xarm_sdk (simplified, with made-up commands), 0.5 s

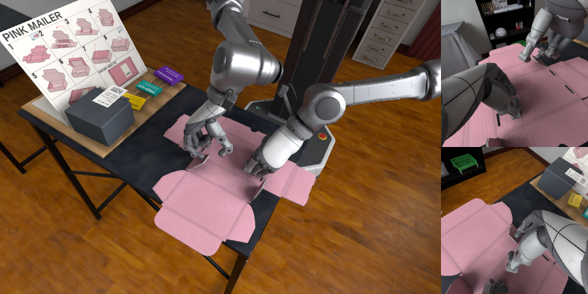R 715 -34 783, 11 45 -89, 36 -85 -39, 23, tips 15 23 122, 17 77 124, 7 47 80, -11 44 71. L 646 44 741, -7 -42 -90, -100 1 7, 2, tips 17 -35 118, 20 -60 119, 7 -46 79, -11 -44 70. Base. Camera 1060 160 1308, -57 -28 -78, -52 85 7
right.set_servo_cartesian([714.7, -33.9, 782.7, -156.5, -14.5, 16.7])
right.set_gripper_position(185)
right.move_thumb(15.2, 23.2, 122.4)
right.move_index(16.9, 77.1, 124.1)
right.move_middle(7.1, 46.9, 80.4)
right.move_ring(-11.2, 43.8, 70.9)
left.set_servo_cartesian([645.9, 44.2, 741.4, 175.5, -25.0, -88.4])
left.set_gripper_position(18)
left.move_thumb(17.5, -35.0, 118.4)
left.move_index(19.9, -60.4, 118.7)
left.move_middle(6.8, -46.5, 78.6)
left.move_ring(-10.8, -44.0, 70.2)
base.move(0.0, 0.0, 0.0)

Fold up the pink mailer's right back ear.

right.set_servo_cartesian([715.6, -20.4, 764.1, -154.8, -15.2, 16.3])
right.set_gripper_position(197)
right.move_thumb(15.7, 23.2, 122.4)
right.move_index(16.0, 80.1, 123.9)
right.move_middle(7.1, 46.9, 79.9)
right.move_ring(-11.2, 43.1, 70.6)
left.set_servo_cartesian([644.4, 45.6, 724.2, 175.1, -24.8, -88.1])
left.set_gripper_position(88)
left.move_thumb(16.5, -31.3, 122.3)
left.move_index(17.9, -69.6, 123.4)
left.move_middle(6.6, -46.8, 78.3)
left.move_ring(-10.8, -44.0, 70.3)
base.move(0.0, -0.1, 0.0)
